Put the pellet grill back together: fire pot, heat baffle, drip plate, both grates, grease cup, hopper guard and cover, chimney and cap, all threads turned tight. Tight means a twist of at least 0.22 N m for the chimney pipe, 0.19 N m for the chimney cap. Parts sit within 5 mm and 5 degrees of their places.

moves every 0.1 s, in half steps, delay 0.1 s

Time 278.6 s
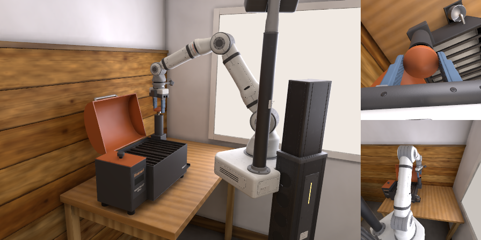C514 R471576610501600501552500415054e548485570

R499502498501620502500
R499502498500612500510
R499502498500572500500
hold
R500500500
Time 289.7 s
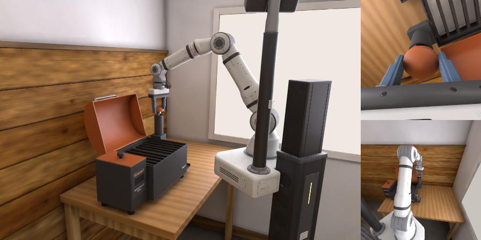C514 R471577610501600500429500430054e548485570

R501500502500594500500
R501500502500616500500
R501500502500622500500
R502500501500622500500
R502500501500622500500
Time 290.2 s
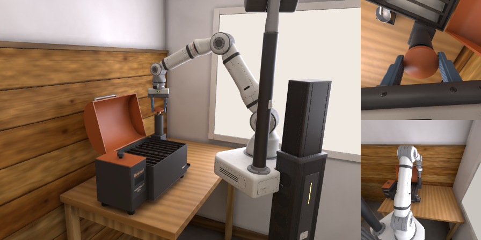C514 R470577610500600499402501521054e548485570

R502500501500622500500
R502500501500622500500
R504500501500622500500
R504500501500622500500
R504500501500622500500
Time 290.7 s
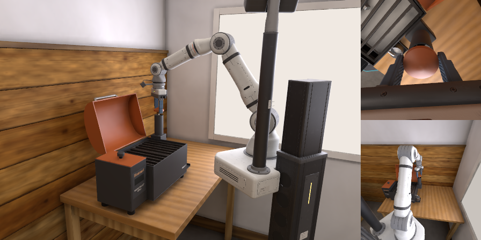C514 R470577610500600499465501594054e548485570

R504500501502622499500
R506500500502624499500
R506500498500624500500
R506500498500622500500
R506500498499620498500
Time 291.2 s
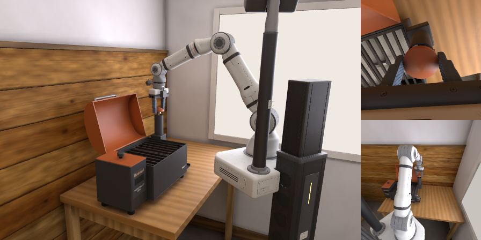C514 R470577610499600500577500564054e549485570

R503500497499622498500
R503500497500622500500
R503500497500622500500
R503500497500622500500
R503500497500622500500
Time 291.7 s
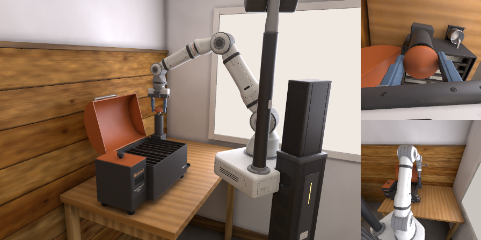C514 R471577610500600501591500459054e548485570

R501500498500622500500
R501500498500622500500
R501500498500622500500
R499500498500620500500
R499500498500612500510
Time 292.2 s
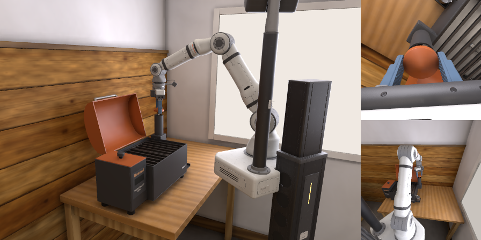C514 R471577610501600500503500400054e548485570

R500500500500572500500
R500500500
R500500500500504500500
R500500500500492500500
R500500500500452500500
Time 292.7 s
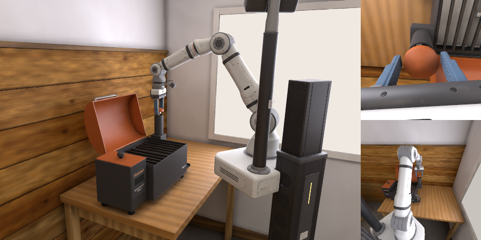C514 R471577610501600500474500404064e548485570

R500500500500408500500
R500498500500386500500
R500498500500382500500
R500500500500382500500
R500500500500382500500
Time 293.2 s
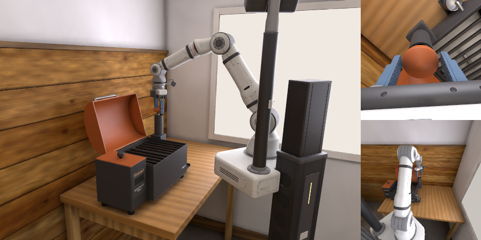C514 R471577610501600501557500418064e548485570

R500500500500382500500
R500500500500382500500
R500500500500382500500
R500498500499382498500
R500498500499382498500
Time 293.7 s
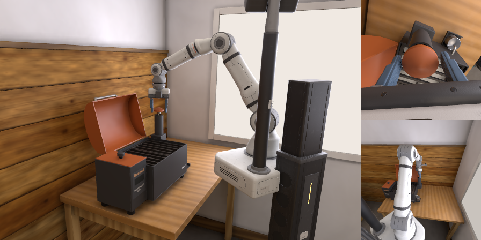C514 R471577610500600501597500523064e548485570

R500500500500390500500
R500500500500430500500
R502498499500474500500
hold
R500500500
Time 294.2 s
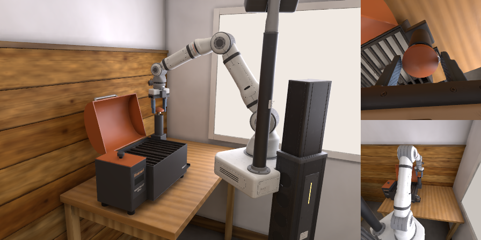C514 R471577610500600501572500569064e549485570

hold
hold
R499500498
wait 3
R500500500500500500460
R500500500500500500460
R500500500500500500460
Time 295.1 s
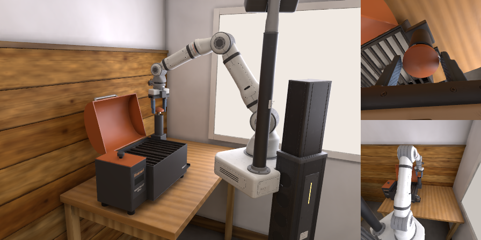C514 R470577610500600501572500569064e548485570

R500500500500500500460
R500500500500500500460
R500500500500500500490
R500500500500522500490
R500500500500558500490
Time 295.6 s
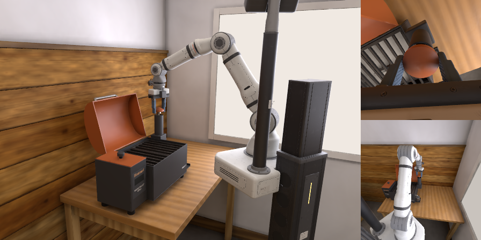C514 R470577610500600501576500564054e548485570

R500500500500584500500
R500500500500594500500
R500500500500596500500
R502500501500596500500
R502500501500596500500
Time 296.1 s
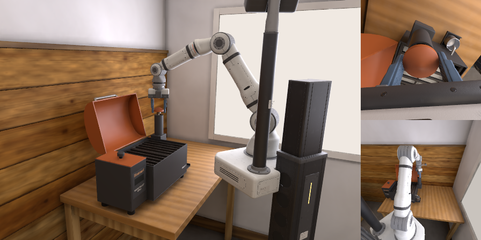C514 R470577610500600501599500486054e548485570

R502500501500596500500
R502500501500588500500
R502500501500574500500
R502500501500566500500
R502500501500564500500
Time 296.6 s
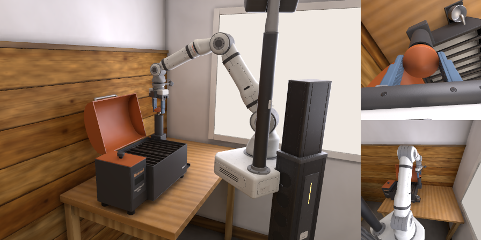C514 R470577610501600500564500423055e548485570

R502500499500550500500
R501500498502528499500
hold
R502500499500506500500
hold
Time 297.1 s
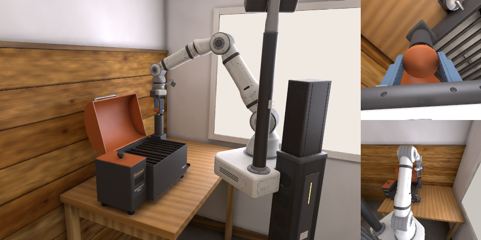C514 R470577610501600501546500411054e548485570

hold
R502500499500504500522
hold
hold
hold
hold
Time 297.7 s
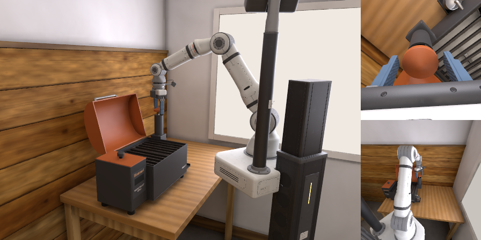C514 R471577610501600501545500411076e548485570

hold
R500484500
R500454500
R512434492
R530432481
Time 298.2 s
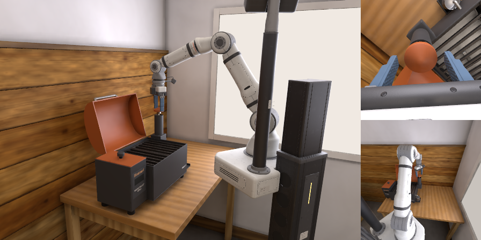C514 R471569610501600501545500411076e551483569

R552444465
R573458453
R577472451
R562480462
R535490479
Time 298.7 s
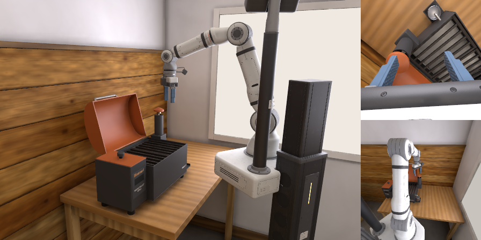C514 R488559599501600501545501411076e568474559

R514496492
hold
hold
hold
hold
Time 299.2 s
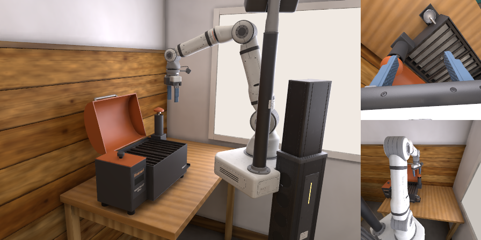C514 R490558598501600501545500411076e570473558

hold
hold
hold
hold
hold
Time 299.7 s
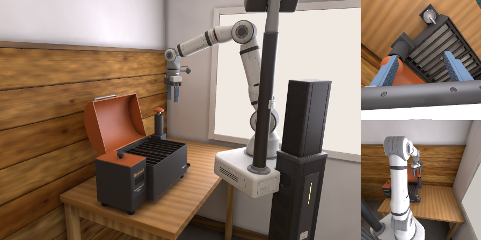C514 R490558598501600501545500411076e570473558

done
